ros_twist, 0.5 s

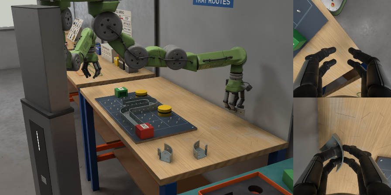R 596 -480 913, 0 0 -100, -99 14 0, 0, tips 19 -6 146, 18 7 146, -18 7 145, -18 -7 146. L 391 416 946, 0 0 -100, -50 87 0, 30, tips 18 23 146, 18 -23 147, -18 -23 147, -18 23 147. Base. Camera -660 -1224 1475, 64 69 -34, 73 -68 -2

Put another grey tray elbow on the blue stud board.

right_twist: {linear: {x: -0.002, y: 0.000, z: 0.009}, angular: {x: 0.00, y: 0.00, z: 0.00}}
right_gripper: {position: 0.000}
right_thumb: {thumb_x: 0.000, thumb_y: 0.000, thumb_z: 0.000}
right_index: {index_x: 0.000, index_y: 0.000, index_z: 0.000}
right_middle: {middle_x: 0.000, middle_y: 0.000, middle_z: 0.000}
right_ring: {ring_x: 0.000, ring_y: 0.000, ring_z: 0.000}
left_twist: {linear: {x: 0.000, y: 0.000, z: 0.000}, angular: {x: 0.00, y: 0.00, z: 0.00}}
left_gripper: {position: 0.030}
left_thumb: {thumb_x: 0.000, thumb_y: 0.000, thumb_z: 0.000}
left_index: {index_x: 0.000, index_y: 0.000, index_z: 0.000}
left_middle: {middle_x: 0.000, middle_y: 0.000, middle_z: 0.000}
left_ring: {ring_x: 0.000, ring_y: 0.000, ring_z: 0.000}
cmd_vel: {linear: {x: 0.000, y: 0.000}, angular: {z: 0.000}}
